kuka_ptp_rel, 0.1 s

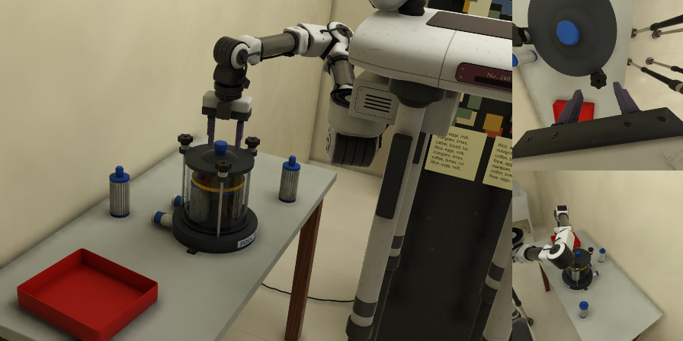R joints 69 112 -69 135 -60 89 147, 543 33 316, 1 0 -100, -97 -23 0, 56. Torso joints 664. Base. Camera -6 1224 880, 32 -84 -43, -91 -40 9

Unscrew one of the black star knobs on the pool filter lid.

PTP_REL {A1 -0.05, A2 -0.26, A3 -0.91, A4 0.51, A5 -0.84, A6 -0.61, A7 0.19}
